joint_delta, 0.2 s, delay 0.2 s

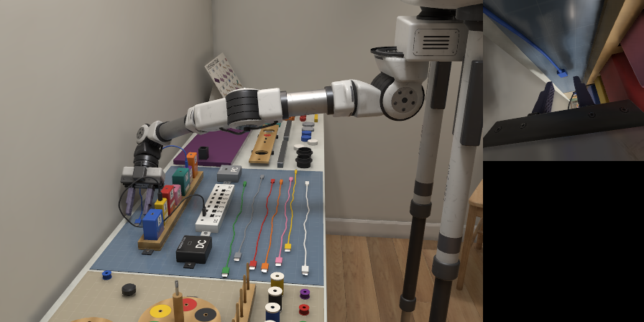R joints -13 88 119 49 -72 -95 50, 894 55 795, -1 70 -71, -100 -2 0, 38. Torso joints 631. Base. Camera 422 1215 1381, 15 -93 -34, -99 -15 -2

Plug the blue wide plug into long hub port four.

R518487523470485515502486 B500500500
